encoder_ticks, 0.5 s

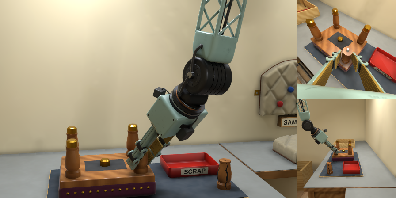R joints 20 43 126 -133 34 -12, 725 -393 912, 36 -56 -75, -84 -54 0, 48. Torso joints 149. Base. Camera 896 626 1268, -18 -97 -18, -98 18 1
2271,2542,3481,537,2431,1911,48,149,0,0,2048

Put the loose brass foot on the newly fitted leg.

2258,2539,3472,607,2438,1835,56,149,0,0,2048
